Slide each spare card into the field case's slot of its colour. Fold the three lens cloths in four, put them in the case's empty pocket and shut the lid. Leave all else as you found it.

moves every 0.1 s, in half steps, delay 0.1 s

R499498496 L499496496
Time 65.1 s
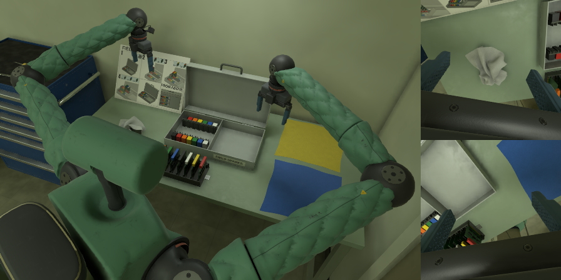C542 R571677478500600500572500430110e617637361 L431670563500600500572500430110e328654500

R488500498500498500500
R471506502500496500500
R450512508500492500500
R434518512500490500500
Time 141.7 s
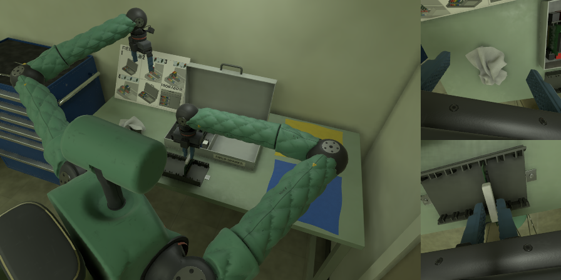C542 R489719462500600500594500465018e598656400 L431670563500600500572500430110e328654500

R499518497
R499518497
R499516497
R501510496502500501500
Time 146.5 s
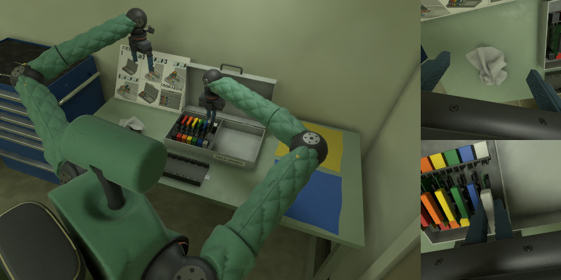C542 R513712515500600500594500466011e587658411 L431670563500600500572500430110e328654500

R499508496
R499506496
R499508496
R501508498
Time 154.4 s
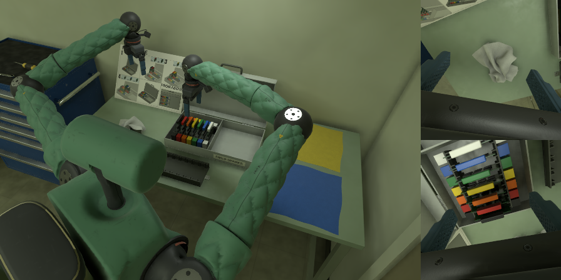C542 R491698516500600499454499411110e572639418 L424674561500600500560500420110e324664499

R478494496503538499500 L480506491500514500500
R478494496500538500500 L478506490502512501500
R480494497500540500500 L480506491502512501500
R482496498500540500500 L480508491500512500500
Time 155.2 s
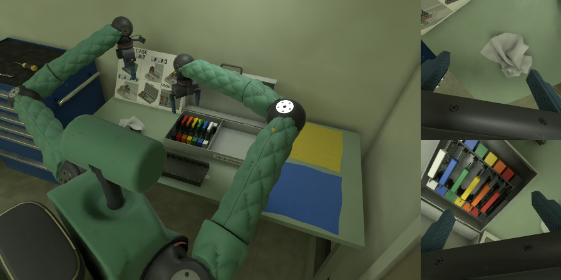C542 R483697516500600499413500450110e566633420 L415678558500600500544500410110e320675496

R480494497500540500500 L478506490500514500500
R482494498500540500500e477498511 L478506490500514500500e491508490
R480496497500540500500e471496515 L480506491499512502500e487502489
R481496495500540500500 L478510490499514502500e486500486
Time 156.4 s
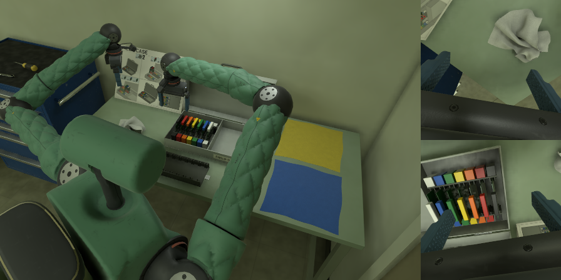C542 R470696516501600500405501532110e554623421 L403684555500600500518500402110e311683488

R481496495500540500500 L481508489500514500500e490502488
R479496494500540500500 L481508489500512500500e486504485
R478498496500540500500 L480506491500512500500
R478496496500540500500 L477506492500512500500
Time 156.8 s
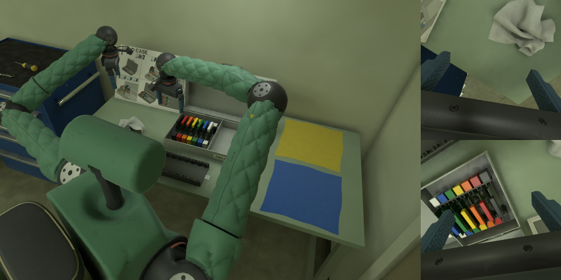C542 R466696516501600499418501558110e550619422 L398686553500600500508500400110e308685484

R480496497500538500500 L479506493500514500500
R480496497502538501500 L480506491502514501500
R478496496502540501500 L481506489502514501500
R479496494500540500500 L481506489500512500500
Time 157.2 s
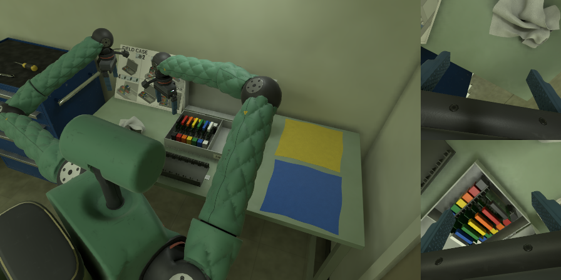C542 R461696516500600500438500578110e545616422 L394688552500600500499500400110e306687481

R479496494500540500500 L480506491500512500500
R480498497500538500500 L479506493500512500500
R478498496500540500500 L480506491500514500500
R479496494500540500500 L480506491500514500500
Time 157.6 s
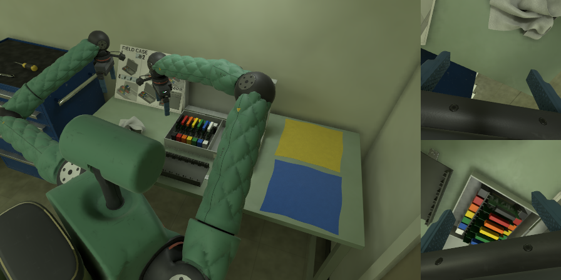C542 R457696516500600500462501593110e540612422 L390690551500600500490500401110e303689477

R481496495500540500500 L480506491500514500500
R481496495500540500500 L480506491500512500500e487496483
R478498496500538500500e476520519 L480506491500512500500e486492480
R478498496500538500500e486532522 L480508491500512500500e486492480
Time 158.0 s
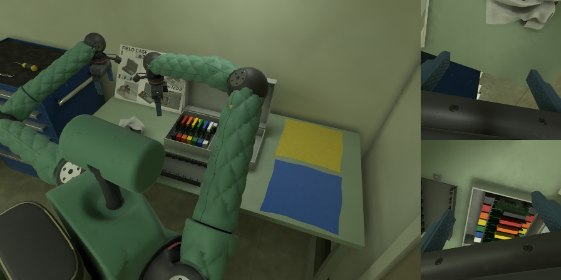C542 R453696515500600499490501600110e534609422 L385693549500600500480500402110e301690474

R480498497500538500500e495544526 L482508491500514500500e487496483
R482496498502540501500e491538524 L482506491500514500500e487496483
R481496495500536500500e492538523 L482504491500512500500e489494483
R483496494500530500500e492538523 L483502489500510500500e490492486
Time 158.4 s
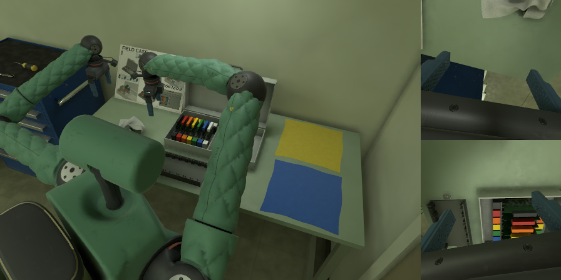C542 R448696516500600500518500598110e534614425 L381695548500600500471500404110e298690469

R487496495500524500500e492538523 L488502492500508500500e491490488
R491498497500518500500e493536521 L491500495e494490494
R494498498500510500500 L495498496500502500500e497492497
hold
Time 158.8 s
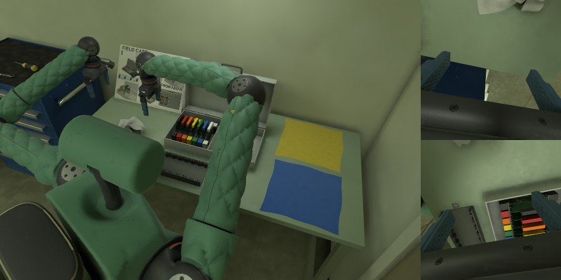C542 R446696515500600499534501594110e535618427 L379696547500600500467500406110e296688466

hold
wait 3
L501496496
L502494494
hold
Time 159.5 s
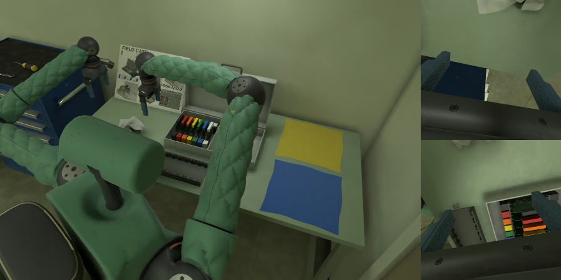C542 R446696515500600499534501594110e535619427 L379696547500600500466500406110e295688466

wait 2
R501496496 L501496496
R504496495 L504496495
R508496495 L508496496502502501500 B500502502
R513498494502502501500 L514496497 B499503503
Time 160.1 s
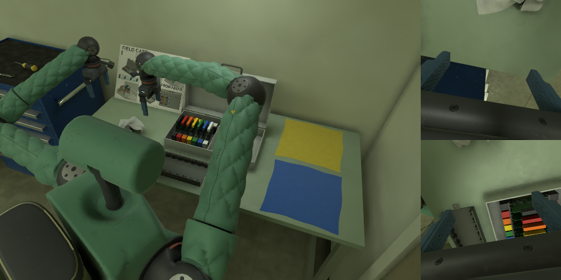C542 R446696515500600499534501594110e535619427 L379695547500600499466500406110e295688466

R515498493 L518496498500502500500 B499504504
R520496492500502500500 L523496495 B499505504
R527494491500502500500 L527494495500502500500 B499506506
R529498489500504500500 L533496497500504500500 B498507507
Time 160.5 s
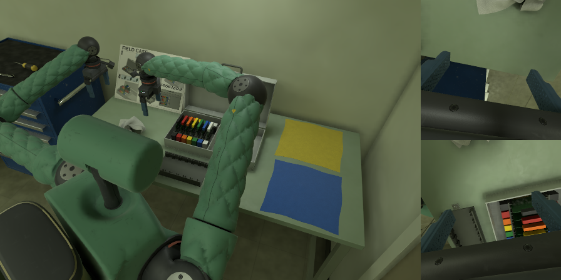C542 R446696515500600500534500594110e536618428 L379695547500600500466500406110e294687467

R533498486 L536496496 B498508508
R534496487500504500500 L538496495501504498500 B498508508
R539496486 L543496494 B498509509
R544496484500504500500 L549496494500504500500 B497510510
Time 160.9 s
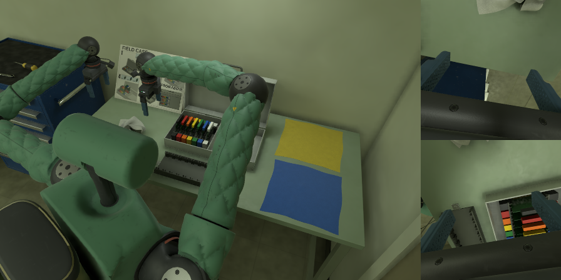C542 R446696515500600500534500594110e537617429 L379695547500600500466500406110e291685469

R548496485500504500500 L551496493500504500500 B497512511
R551498482500504500500 L555496494500506500500 B497513512
R553498483500506500500 L559496496500506500500 B497513512
R555496482500506500500 L563498495500506500500 B497513513
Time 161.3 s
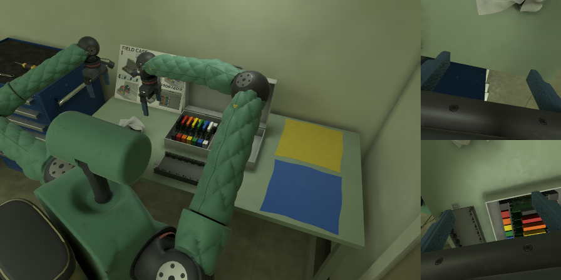C542 R446696515500600500534500594110e538616430 L379695547500600500466500406110e286683473

R558496480500506500500 L567496492 B497514514
R563496478500506500500 L569494491500506500500 B496515515
R562498480501506498500 L568496493500506500500 B496515514
R565496479501506498500 L570496493501506498500 B496516515
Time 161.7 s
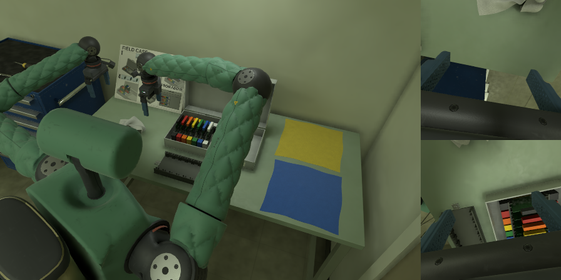C542 R446696515499600500534501594110e539614432 L380695547500600500466500406110e282680478

R569494478500506500500 L575496493501506498500 B496517516
R568496478498506499500 L577496494500508500500 B496517517
R569498478498506499500 L579496492500508500500 B496517517
R572498477500506500500 L579496492500506500500 B496517517
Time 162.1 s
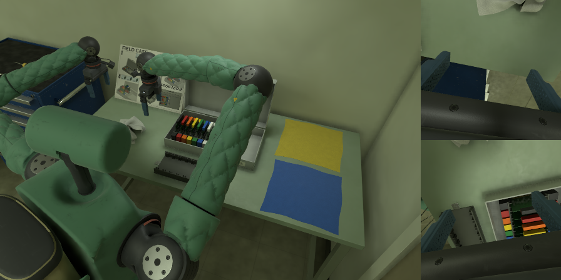C542 R446696515500600500534500594110e540613433 L380695547500600500466500406110e277677484

R576496476500508500500 L582496491500506500500e548480551 B495518517
R573496475500508500500 L582496491500506500500e547478553 B495518517
R570496476500506500500 L577494492501506498500 B495518517
R575498476500506500500 L581498493500508500500 B496518517
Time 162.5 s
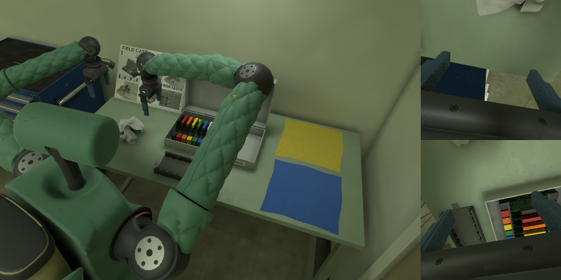C542 R446696515500600499534501594110e540611434 L380695547500600500466500406110e272672490

R572496477500508500500 L581496493500508500500 B496518517
R574498478500508500500 L583498494500508500500 B496517517
R573498475500506500500 L581496493501506498500 B495517517
R571496474500506500500 L580496490501506498500 B496517517
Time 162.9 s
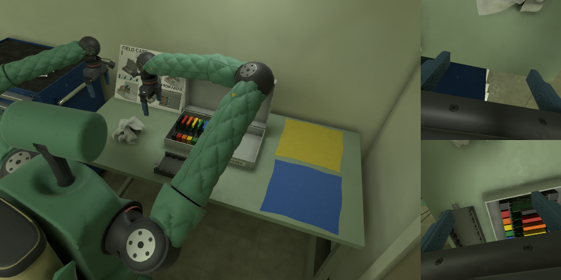C542 R447696515500600500534501594110e541611435 L380695547500600499466499406110e269669496

R568496476500506500500 L575494491500506500500e555480549 B496518517
R569496480500506500500 L575498493500506500500 B496517516
R569498480500506500500 L576498495500506500500 B495517516
R565496479501506498500 L573498492500506500500 B496516515
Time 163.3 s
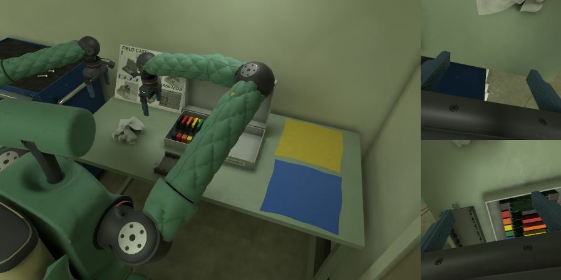C542 R446696515499600500534501594110e541611435 L380695547500600500466500406110e265665501

R565496479501506498500 L573494492502508501500 B496516515
R561496479500506500500 L567496492503506499500 B497515514
R558498480500506500500 L564496493501506498500e550486537 B497514514
R555496482500506500500 L562496493 B497513514
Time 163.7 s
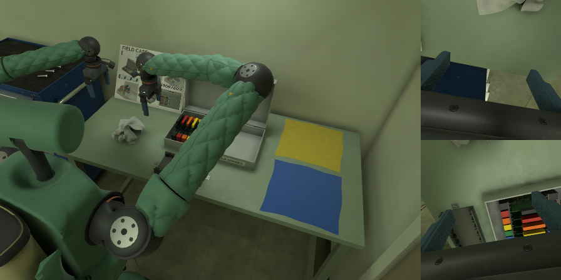C542 R446696515500600500534500594110e540612434 L380695547500600500466500406110e263663506

R555496484500506500500 L560496494500506500500 B496513513
R551496482 L555496494 B497512512
R547498483498504499500 L551496495500504500500 B497511511
R543498486498504499500 L548498496500504500500 B497510510
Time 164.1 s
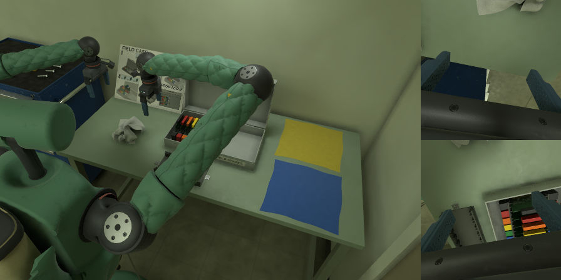C542 R446696515500600500534500594110e540613433 L380695547500600500466500406110e261660509

R541498487500504500500 L544498495500504500500 B498510509
R536496488502504501500 L541496493500504500500 B498509508
R531498490 L536496496 B498508508
R529498489500502500500 L531496496500502500500 B498507507
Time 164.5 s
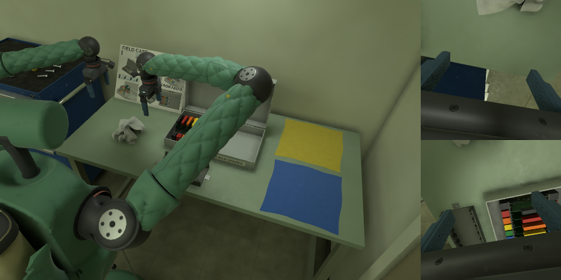C542 R446696515500600500534501594110e539614433 L380695547500600500466500406110e260659511

R525496490500502500500 L527494495e528492516 B499506506
R520496492500502500500 L523496495502502501500 B499505504
R517498493500502500500 L520496497 B499504504
R513498494 L514498497500502500500 B499503503
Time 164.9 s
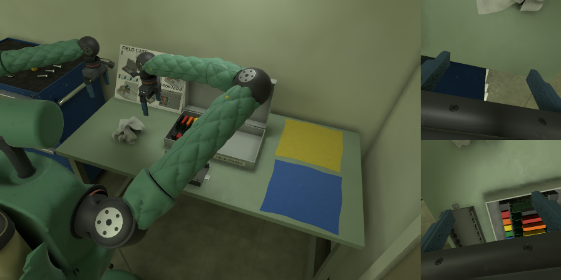C542 R446696515500600500534501594110e539615432 L379695547500600500466500406110e260657512

R508498495 L510498497
hold
hold
hold
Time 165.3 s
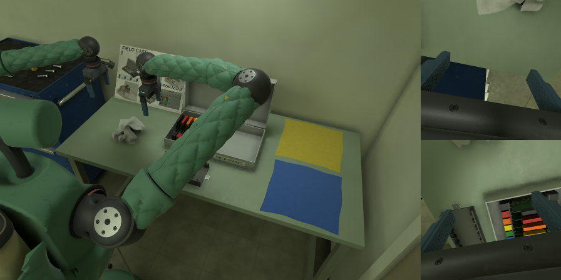C542 R446696515500600499534501594110e539615432 L379695547500600500466500406110e260657512

hold
hold
L508508496500496500460
L514522497500494500460
L522536497500490500460
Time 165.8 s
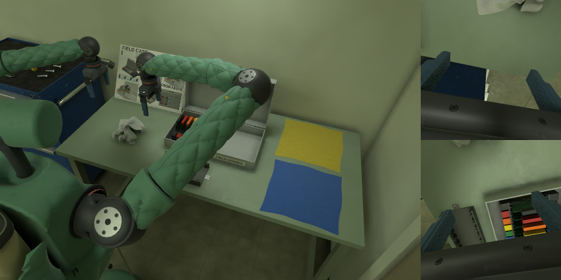C542 R446696515500600499534501594110e539615432 L380696547500600500467500406110e260658512

L526544499500486500460
L529550496500484500460
L531556496502484501500
L531556496502484501500e531516520
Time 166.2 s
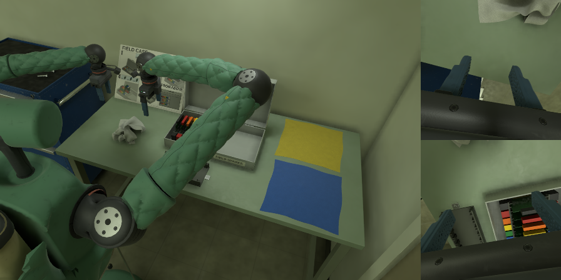C542 R446696515500600499534501594110e539615432 L385705547500600499475499403045e263661515

L531556496500484500500
L531554496500484500500
L533558497500484500500
L529558498501482498500
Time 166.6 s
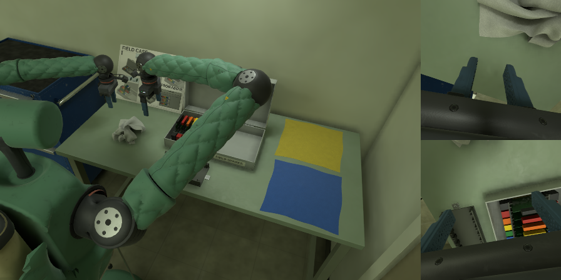C542 R446696515500600499534501594110e539615432 L391717547500600500487500401038e268664518

L527560497501482498500
L520558497500488500500e526528516
L517562495e522528514
L510556497e516526510
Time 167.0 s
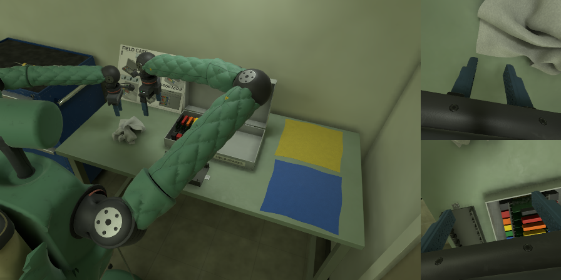C542 R446696515500600499534501594110e538615432 L396730546500600500498500400038e273670521

L503550497e514524507
L501538498
L501524498
L501512498
